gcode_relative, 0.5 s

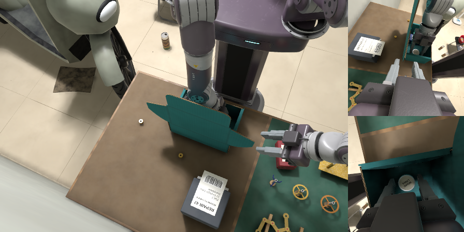R 337 57 30, -1 34 -94, 100 0 -1, 60. L 408 199 189, -1 -74 -67, -100 -2 3, 36. Base. Camera 708 131 926, -35 -24 -91, -40 91 -9

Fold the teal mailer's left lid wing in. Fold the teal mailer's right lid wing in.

T1 G91 G1 X-5.3 Y-25.6 Z62.7 A2.0 B0.0 C-0.1 S60.0
T2 G91 G1 X0.6 Y-1.3 Z-0.7 A0.1 B-1.1 C-1.2 S36.2
